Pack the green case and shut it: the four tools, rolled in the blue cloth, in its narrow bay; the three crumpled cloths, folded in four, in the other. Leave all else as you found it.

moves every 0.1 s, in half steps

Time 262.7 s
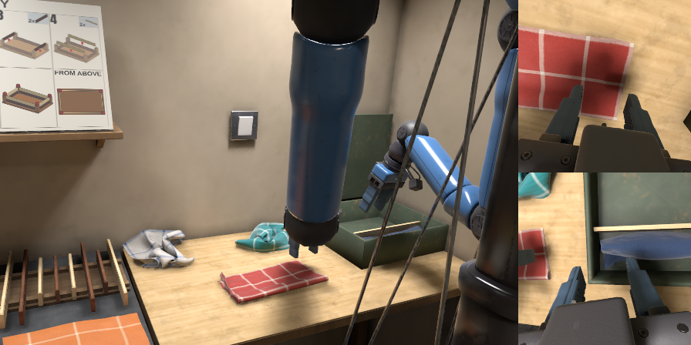C516 R584602529472593523581510558052e622578445 L538628507500600500585500552052e528573427

R520496510 L511504504499490502500
R506498502
hold
hold
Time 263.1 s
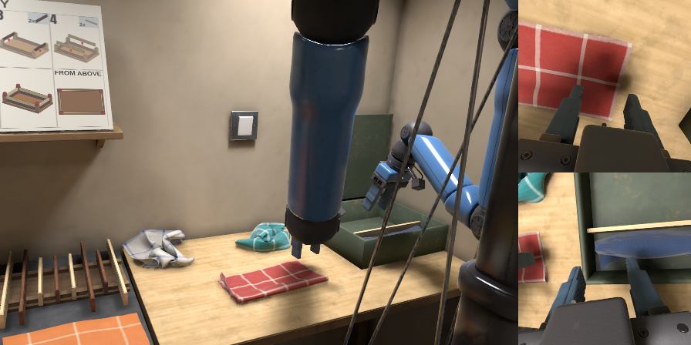C516 R586602530472593524582510556052e622578445 L538629507499600500584500555052e529573428

hold
L500500500
L501504503
L503512503497502501500
L505518504497502503500
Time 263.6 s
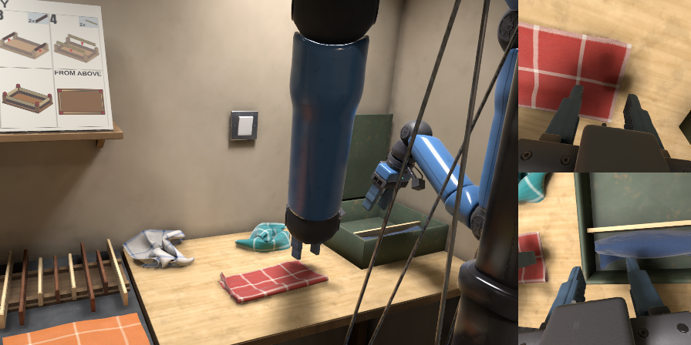C516 R586602530472593524582510556052e622578445 L539630508499600499584501554052e529573429

L504526506498502506500
L504530506498502506500
L504530501496502505500
L502528501496502505500
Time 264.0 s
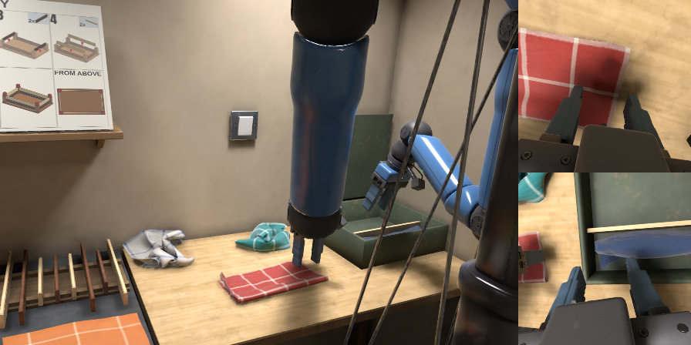C516 R586602530472593524582510556052e622578445 L540637508495600497585506553052e530572432

L500522500
L500516500
L498510499
L498504499502500501493
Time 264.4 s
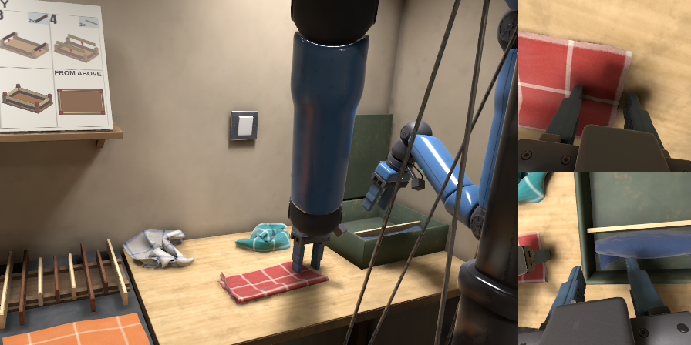C516 R586602530472593524582510556052e622578445 L539641509494600496585507552052e531571433

L497502497
L495500496500500500487
L495500496
L494500498499500502494
